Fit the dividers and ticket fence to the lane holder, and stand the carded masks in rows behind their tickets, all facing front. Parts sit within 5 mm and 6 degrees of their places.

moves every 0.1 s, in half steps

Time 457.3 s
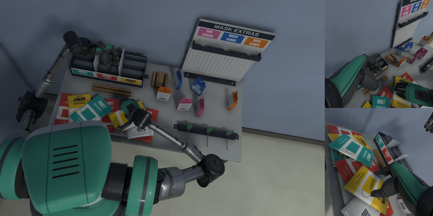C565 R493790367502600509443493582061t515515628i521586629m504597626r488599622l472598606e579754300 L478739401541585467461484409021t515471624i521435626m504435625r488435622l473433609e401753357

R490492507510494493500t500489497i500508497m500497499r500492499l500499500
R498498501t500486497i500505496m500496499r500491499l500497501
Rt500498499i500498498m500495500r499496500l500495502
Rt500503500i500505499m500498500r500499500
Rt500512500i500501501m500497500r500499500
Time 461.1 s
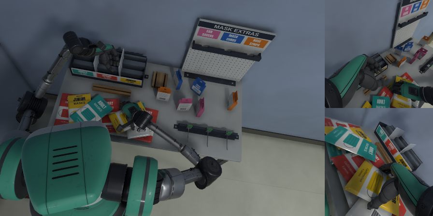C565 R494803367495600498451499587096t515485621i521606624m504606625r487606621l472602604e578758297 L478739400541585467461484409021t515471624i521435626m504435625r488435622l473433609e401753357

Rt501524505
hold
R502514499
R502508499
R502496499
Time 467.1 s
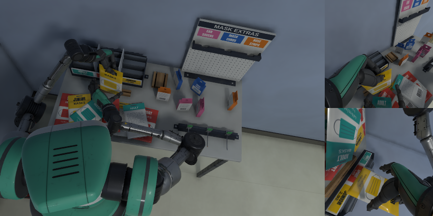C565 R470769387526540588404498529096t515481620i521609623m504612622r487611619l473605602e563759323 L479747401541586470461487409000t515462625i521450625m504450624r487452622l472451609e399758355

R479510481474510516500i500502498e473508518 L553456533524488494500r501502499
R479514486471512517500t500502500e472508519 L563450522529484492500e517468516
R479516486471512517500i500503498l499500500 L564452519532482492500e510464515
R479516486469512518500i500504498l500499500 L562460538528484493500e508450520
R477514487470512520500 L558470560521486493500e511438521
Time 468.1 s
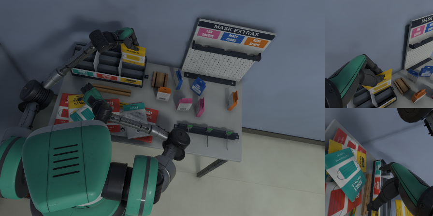C565 R459778378520586547416491553096t515482620i521607623m504612622r487613619l472609598e548766328 L500735424549587501477514404000t515462625i521450625m504450624r488451622l472451609e408740362

R480518488471512517500
R481518489471512517500
R483518489472512519500
R482516487472512519500
R482518487469512518500
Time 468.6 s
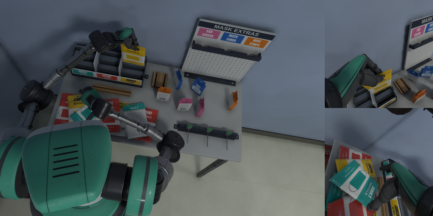C565 R453784373508598519424494564096t515482620i521607623m504612622r487613619l472609598e543771327 L500735424549587502477515404000t515462625i521450625m504450624r488451622l472451609e408740362

R480520488471512517500
R483524489473512518500
R486536491480508513500
R493544495487504509500
R498532496
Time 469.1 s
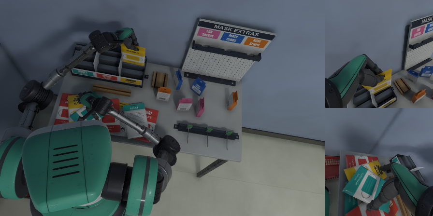C565 R449792370496600497430499571096t515482620i521607623m504612622r487613619l472609598e540777323 L500735424549587502477515404000t515462625i521450625m504450624r488451622l472451609e408740362

R500510500498502501500
R500500500
hold
L500498500498500501500
L500498500496500502500
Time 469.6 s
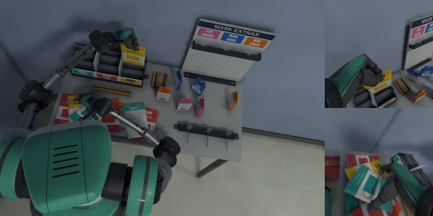C565 R449794370496600496431500572096t515482620i521607623m504612622r487613619l472609598e540777322 L500735424549587501477514404000t515462625i521450625m504450624r488451622l472451609e408740362

L501498502494498501500
L501498502494498501500
L501496502494498501500
L499496503492496502500
L499498503492496502500
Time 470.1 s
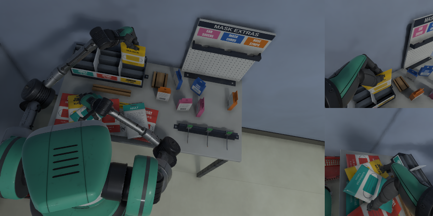C565 R449794370496600496431500572096t515482620i521607623m504612622r487613619l472609598e540777322 L500734425548588497479508402000t515462625i521450625m504450624r488451622l472451609e410737362

L501498502492498502500i499509496m501504498
L501498502492498502500
L501498502492496502500
L499498503494496501500
hold
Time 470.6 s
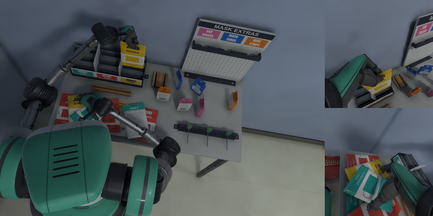C565 R449794370496600496431500572096t515482620i521607623m504612622r487613619l472609598e540777322 L500734425547588492482500402000t515462625i520450625m505450624r488451622l472451609e413735362

hold
hold
L499506498499502498500
L499514498
L500522500
L498526501
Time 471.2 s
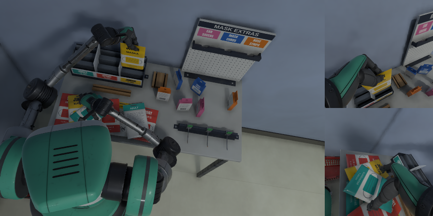C565 R449794370496600496431500572096t515482620i521607623m504612622r487613619l472609598e540777322 L500737425548587491481500402000t515462625i520450625m505450624r488451622l472451609e412737362

L498532501
L498538501
L497540499
L497536499
L500520500
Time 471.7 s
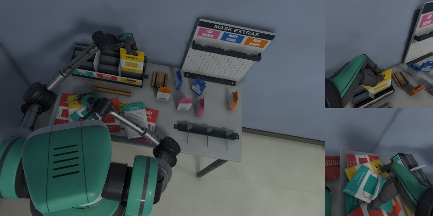C565 R449794370496600496431500572096t515482620i521607623m504612622r487613619l472609598e540777322 L499747425548587491481500402000t515462625i520450625m505450624r488451622l472451609e410743361

L500506500
hold
hold
R501516497503498501500 L498522501
R501534497 L498544501
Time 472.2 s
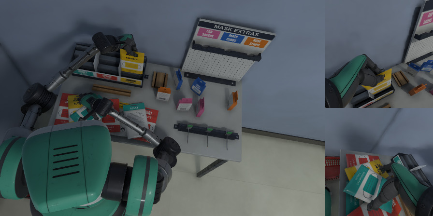C565 R449795370496600497430499571096t515482620i521607623m504612622r487613619l472609598e541777321 L499749425547588491481500402000t515462625i520450625m505450624r488451622l472451609e409744361

R501540497503498501500 L500544500
R501534497t500504502i500496502m500498502r500496502l500496503 L500530500
R500524500t500509504i500490502m500492504r500491503l500492506 L500526500
R500514500t500512504i500494502m500488503r500487503l500490507 L500526500
R499508498t500501500i500502499m500487501r500489501 L500526500
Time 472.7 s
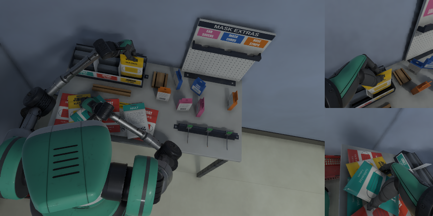C565 R449802370495600499429497571096t515483621i521605624m504607625r487605621l472602604e542779318 L499759425548587491481500402000t515462625i520450625m505450624r488451622l472451609e408749359

R501510497i500503499m500489501r500499500l500494503 L501526502
R502512499t500509503i500499500m500499501r500498501l500501500 L501526502
R502514499t500519506i500495502m500499502r500497501 L500526500
R502516499t500527507i500490503m500496502 L500526500
R502518499t500528506i500490503m500494502r501496501 L499524503t503476490i500508497r500502499e492506497
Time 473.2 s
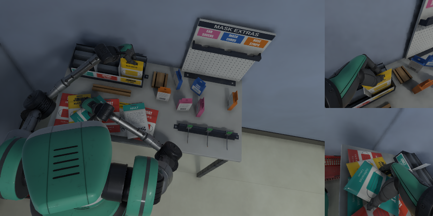C565 R449802369494600499429496571096t515484622i521605624m504606625r487605621l472599605e542780318 L499766425547588491481500402000t515462625i520450625m505450624r488451622l472451609e408753358

R500520500m501492501 L497522504
L497518504
hold
hold
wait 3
L498502505
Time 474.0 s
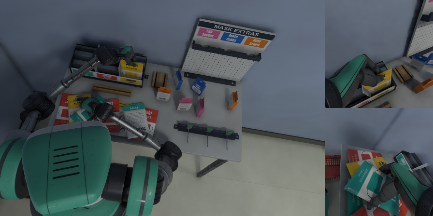C565 R449802369495600499429497571096t515484622i521606624m504605624r487605621l472599605e542780318 L499769425547588491481500402000t515462625i521450626m505450624r488451622l472451609e407754357

hold
hold
hold
R500512500 Lt501488496i500504499m500502499r500501499
R500502500 L499504503t499500500i500499500m500501500r500501500
R500482500 Lt500501500m500499500r500499500l500499500
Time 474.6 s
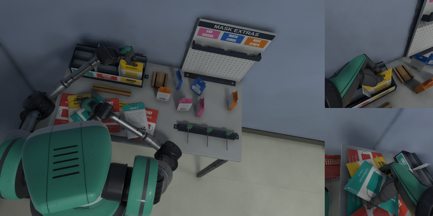C565 R449802369495600498429498571096t516485622i521606624m504606625r487605621l472599605e542779318 L499770426548587491481500402000t515463625i521449626m505450624r487451622l472451609e407754357

R500456500500500500500 L500502500t500501500i500499500m500498500r500498500l500498500
R496440506509496495500e495476530 L500498500t500501500i500497501m500497500r500497500l500497500
R495440512519492488500 L500492500t500501499i500494501m500497500r500496500l500496500
R492454515525490483500 L500476500t500507499i500486501m500491501r500489500l499489500
R490468516528488481500 L500462500t500508499i500486499m500489501r501492499l500486500
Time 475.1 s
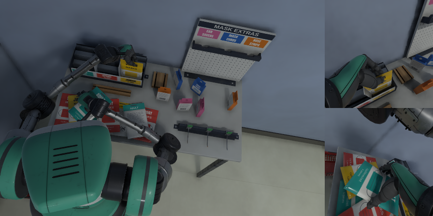C565 R448789373504599513425495566096t516485622i521606624m504606625r488605621l472599605e540774325 L499766426547588491482500402012t515469624i521442627m505442624r488442622l472442609e407753358

R491476518531488482500 L500446500t500505500i500489500r500492500l500490500
R491478518531488482500 L496436497500502500500t500501500i500496499r500494500l500493500
R491478518531488482500 L485436492m499498500l500497500
R491480518531488482500 L469444487497504504500t500499500
R493480517531488482500t498524505i499489503m500491501 L446460478496508505500
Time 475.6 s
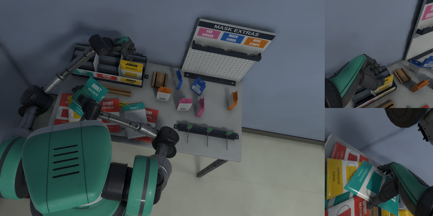C565 R447783379517589542417490555096t516485622i521606624m504606625r488605621l472599605e538769331 L494751424546588489479498402021t515471624i521435625m504435625r488435621l472433609e406746360

R493480517530488480500 L432472472494510505500
R491480518530488480500 L424482470492510506500
R492480520531488482500 L424480470492510506500e443496494
R494480519531488482500 L424480470492512506500
R496480518531488482500 L425480469492512506500
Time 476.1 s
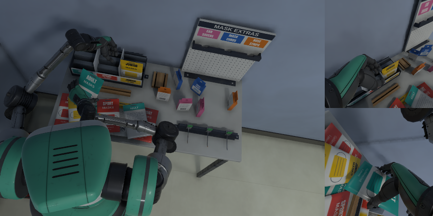C565 R445777385525569568410492542096t515485622i521606624m504606625r487605621l472599605e537764335 L474745415540589480470492405021t515471624i521435625m504435625r488435621l472433609e392746358

R494480519531488482500 L425480469492512506500
R494482519528488481500 L424480470492510506500
R494482519530488480500e503476514 L424480470492510506500
R494482519531488482500 L428482470492510506500
R496484518526490484500 L442486476494510505500
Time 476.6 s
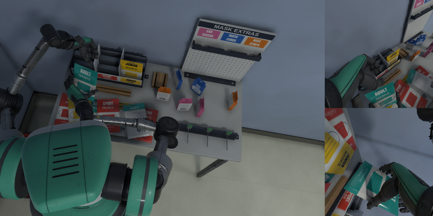C565 R443771391526543586405498530096t515485622i521606624m504606625r487605621l472599605e537759338 L454740407533590471463484409021t515471624i521435625m504435625r488435621l472433609e380745355

R497488513519492488500 L458490483496508505500
R499494507511496495500 L478494491
R501498502
L499498498498500501500
hold
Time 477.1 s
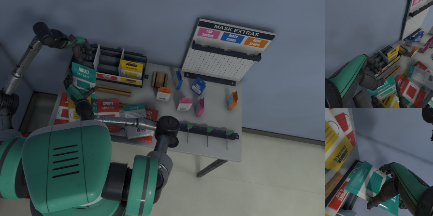C565 R443769393526536590404499528096t515485622i521606624m504606625r487605621l472599605e538758339 L450739405531590469460482410021t515471624i521435625m504435625r488435621l472433609e376744354

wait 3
L502500499
L501500497
L501500497
hold
hold
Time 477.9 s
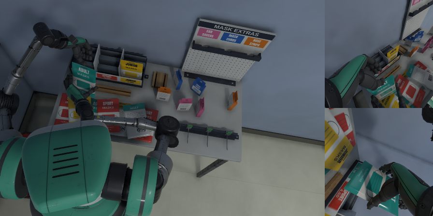C565 R443769393526536590404499528096t515485622i521606624m504606625r487605621l472599605e538758339 L450739405531590469460482410021t515471624i521435625m504435625r488435621l472433609e377744354

Rt497524505i501489503m500492501 L501510493501502502500t500498500i500501500r500502500l500501500
L499522485t500492498i500504499m500501500r500506500l500505500
L498532483t500495500i500505500m500504500r500504500
L497534486t500497500r500504500l500505500
L497532490t500499501i500504500m500504500r500504500l500505500
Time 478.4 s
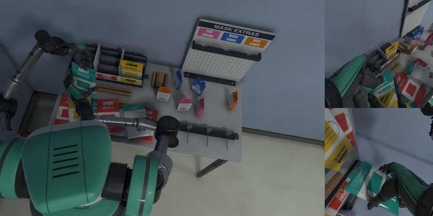C565 R443769393526536590404499528096t514485622i522605624m504606625r488605621l472599605e538758339 L449746401530590469460482410011t515466624i521440625m504439625r488440621l472439609e374748351

Rt500524505 L496528493t500497500i500505500m500504500r500504500l500505500
L497520495t500496500i500505500m500504500r500505500l500505500
L498510496t500496500i500505500m500504500r500505500l500505500
Lt500496500i500505500m500505500r500505500l500504500
Lt500501500i500502500m500505500
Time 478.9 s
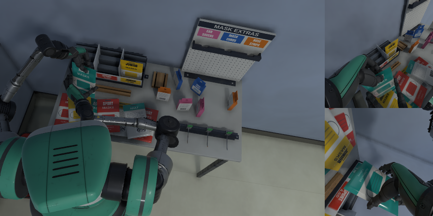C565 R443769393526536590404499528096t515485622i522606624m504606625r488605621l472599605e538758339 L449749400530590469460482410001t515462625i521446626m504445625r488448622l472446609e372751349

Li500500499m500505500
Lt500494498i500505498m500500499r500504500l500503500
Rt499518504i499491502m500494501r500496501 Lt501484495i500508497m500501498
R500498500t500506502i500497501m500498500r500499500l500501500 L500496500t502478492i499513496m501502498
R500496500t500499500i500501500m500501500r500501500 Li499514495r500503498
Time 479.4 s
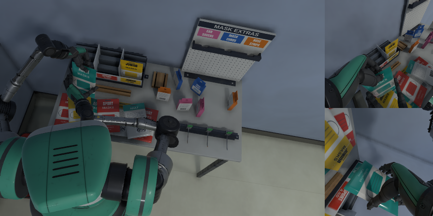C565 R443769393526536590404499528096t515484622i522606624m504606625r488606621l472599605e538758339 L449749400530590469460482410000t516459624i521446626m504448624r487451622l472450609e372750349

R500494500i500501499m500502500r500502500 L502494499i499515494m500503499r501504498
R501494497t500498499i500502499m500502500r500502500l500502499 L501492502l500501500
R507494483495498498500t500498499i500503498m500502499r500503500l500502499 L506488520
R516498469487496500500t500496498i500504498m500504498r500504499l500503498 L506482538503498501500
R536506470478492500500t500499499m500504498r500505497l500506496 L491468548511492499500
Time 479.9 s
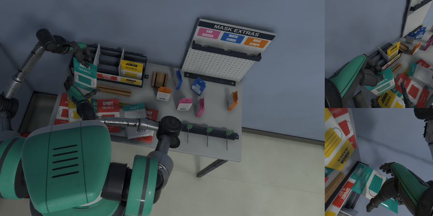C565 R445769389524542588403501525096t516480620i522610622m504610623r487611620l472602603e540757338 L449746406530591470461483410000t517460624i524448626m504448624r488451622l472450609e375748351

R554514474470490502500r500503498l500508495 L470454547522488495500
R562516477465488502500 L453448540528484493500
R562516477464488500500l500503498e574470469 L447452536529482492500
R562516477464488500500t499500500e572466465 L456462554525484492500
R563518479465488502500t499501500e568468461 L469474575517486494500
